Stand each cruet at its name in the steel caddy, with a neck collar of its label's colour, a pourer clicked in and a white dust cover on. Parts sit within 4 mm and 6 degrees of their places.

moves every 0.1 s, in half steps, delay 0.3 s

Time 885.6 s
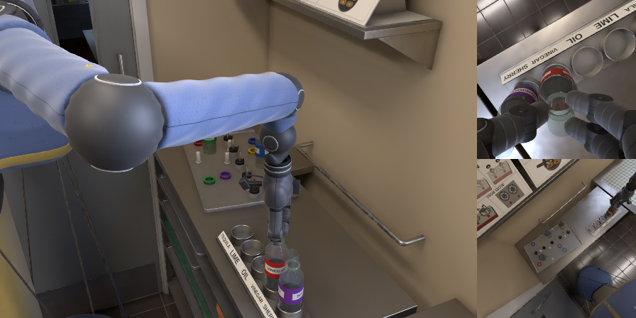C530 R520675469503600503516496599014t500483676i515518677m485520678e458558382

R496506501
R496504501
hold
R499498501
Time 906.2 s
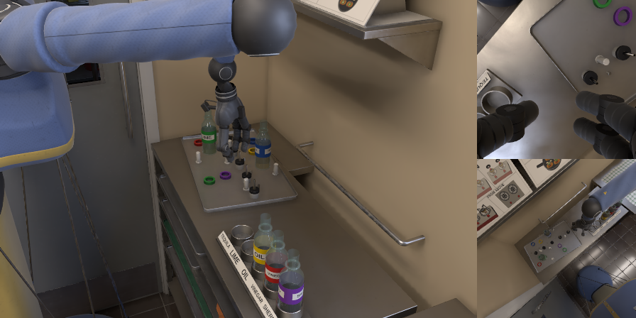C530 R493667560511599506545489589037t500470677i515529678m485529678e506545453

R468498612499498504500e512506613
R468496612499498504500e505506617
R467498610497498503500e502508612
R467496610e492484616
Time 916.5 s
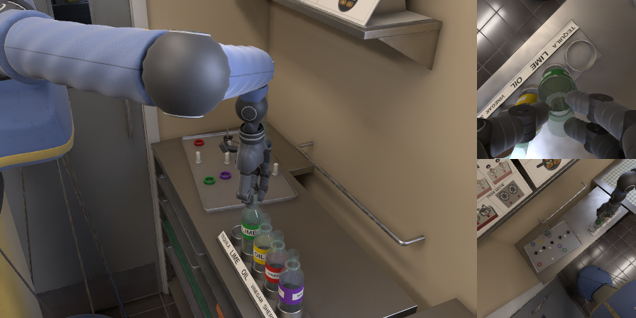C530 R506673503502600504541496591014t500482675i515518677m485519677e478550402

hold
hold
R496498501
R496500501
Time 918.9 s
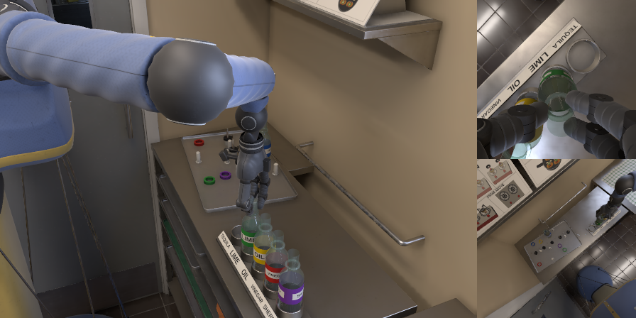C530 R506679503501600504541496591015t500481676i515519678m485519677e479553403

Rt500491500i500508500m500508500
Rt500492501i500509500m500508500
Rt500494501m500505500
R497492503i500503500m500502500
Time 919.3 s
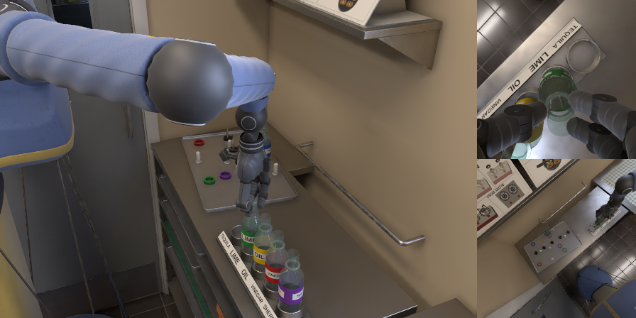C530 R506679503501600504541496591022t500478675i515522678m485523677e479553403

R497474503i500500501
R497454506i500499500e491482492
R499444527501504499500e503474508
R502448555501506496500e521476530
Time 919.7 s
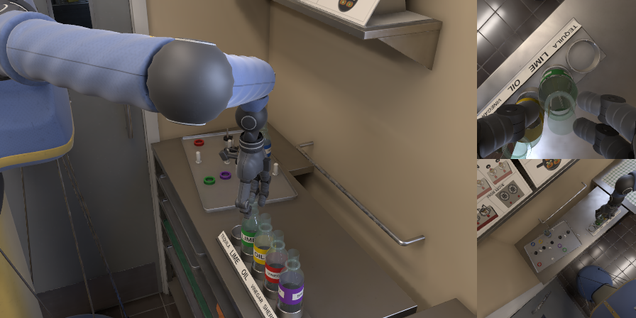C530 R506678503501600504541496591037t500470676i515530678m485529678e479553403

R505466586503508494500e541482555
R508486603503508494500e554486576
R509494613504508493500e557488587
R508496612506508491500e551496585
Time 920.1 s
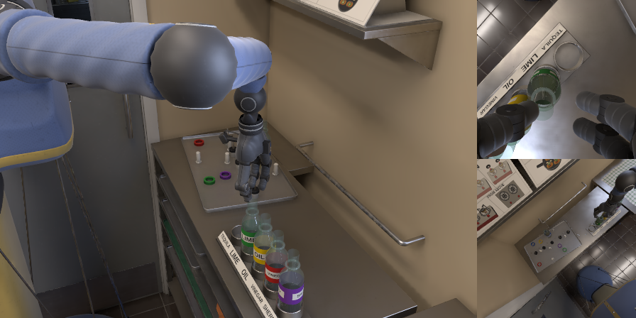C530 R506668510504600505544494590036t500470676i515529678m485529678e481548405

R506496610506510491500e548496585
R505496609507510493500e544498589
R505496612507508493500e541500592
R506496610506508491500e539504592
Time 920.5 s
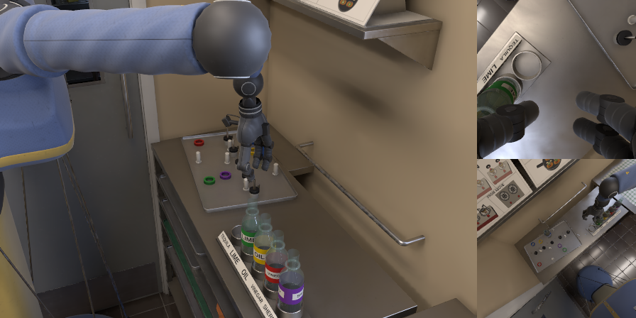C530 R509667533509599507549490587036t500470676i515529678m485529678e493544424

R508496612506510491500e536504595
R508496612507508493500e530506592
R506498610507508493500e526506590
R506496610507508493500e522504595
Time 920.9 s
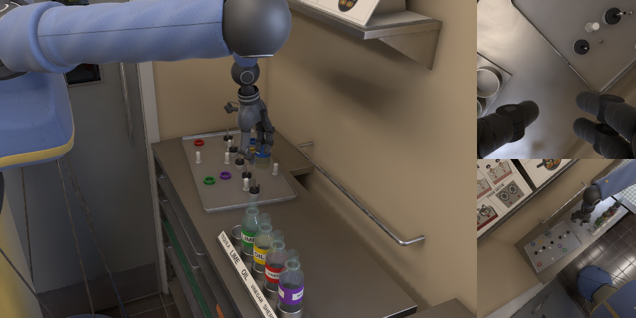C530 R511667556514599509554484583036t500470676i515529678m485529678e503543445

R505496612507508493500
R506496610507510493500
R506496610507510493500e512510596
R508496612506508491500e509508596
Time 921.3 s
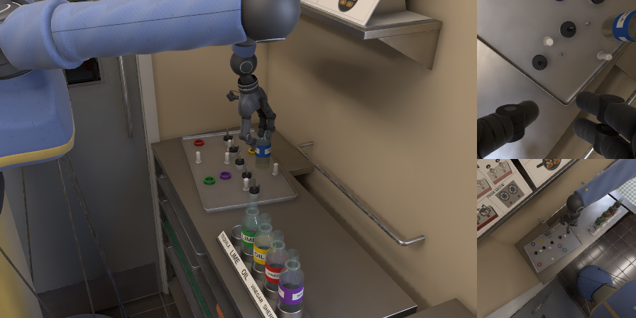C530 R513667579519597512559479578036t500470676i515529678m485529678e509543467

R506496610506508491500e505512598
R505498609507508493500e502514589
R505498598507508493500e499514578
R505496586507506493500e496510572
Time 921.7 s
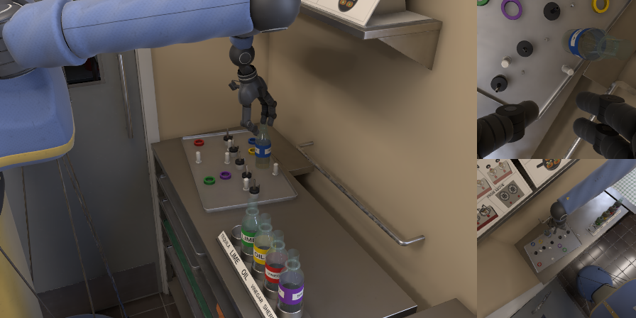C530 R515667603524596515562473573036t500470676i515529678m485529678e511544489

R503496568
R502496552503502497500
R500496528
hold
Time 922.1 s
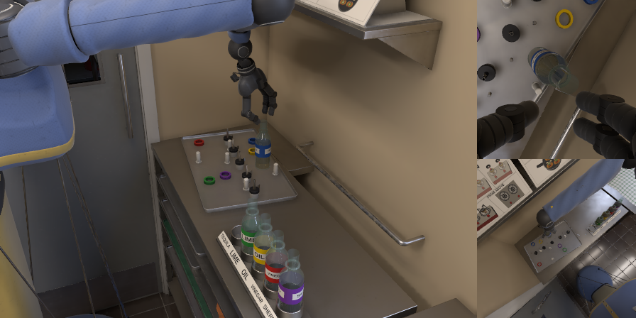C530 R517667623529594517565468569036t500470676i515529678m485529678e511546507

hold
hold
hold
hold
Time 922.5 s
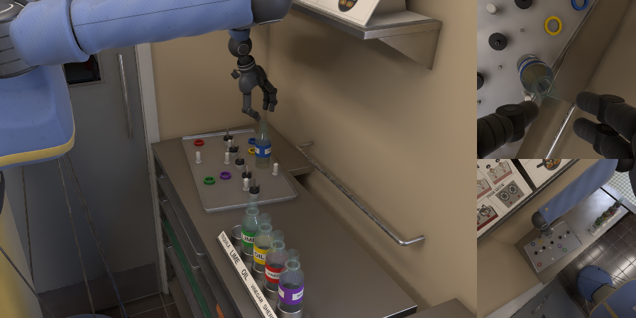C530 R517667628529594517565467568036t500470676i515529678m485529678e511547513

R497500503
hold
hold
hold
R496510501
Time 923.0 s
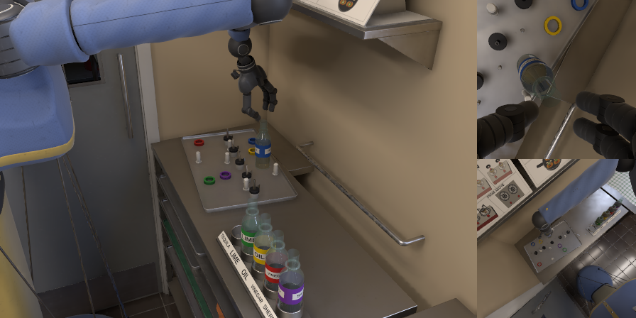C530 R517667628529594518565467568036t500470676i515529678m485529678e511547513

R496522501
R497534503
R499534501t500504500i500496500m500497500
R497534500m500496500e501524507
R496528501t500504500i500496500
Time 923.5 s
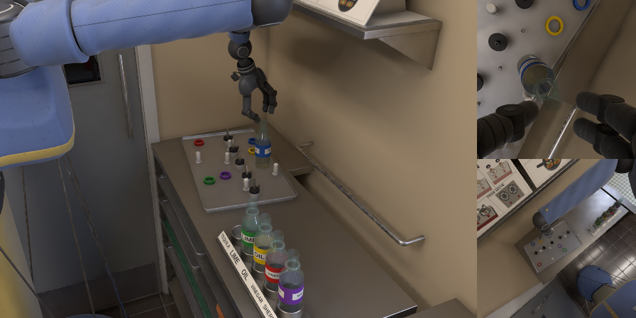C530 R517670628529594517565467568036t500470676i515529678m485529678e511549514

R496520501t500504500i500496500m500496500
R497516500t500504500i500496500m500496500
Rt500504500i500496500m500496500
Rt500504500i500495500m500496500
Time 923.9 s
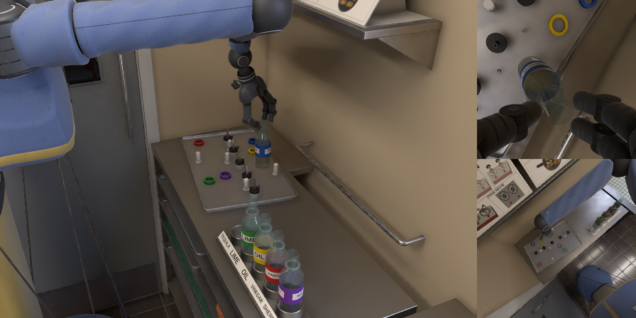C530 R517677628529594517565467568029t500474676i515525678m485526678e511553515

Rt500504500i500501500m500496500
Rt500504499i500497499m500497499
Rt500513494i500490496m500491496
Rt500520491i500483494m500484494
